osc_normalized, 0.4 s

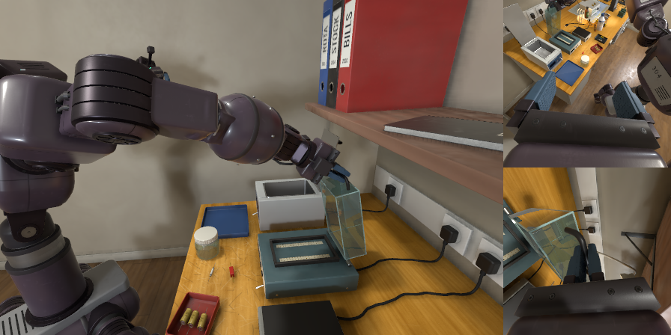R 601 -739 1078, 61 -59 -53, 37 -38 85, 8. L 554 38 1307, -27 -87 -42, -95 31 -4, 94. Camera 51 -942 1320, 68 63 -37, 66 -75 -5

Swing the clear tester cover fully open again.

[0.315, -0.307, -0.039, -0.171, -0.173, -0.004, 0.85, 0.000, 0.000, 0.000, 0.000, 0.000, 0.000, -1.00]
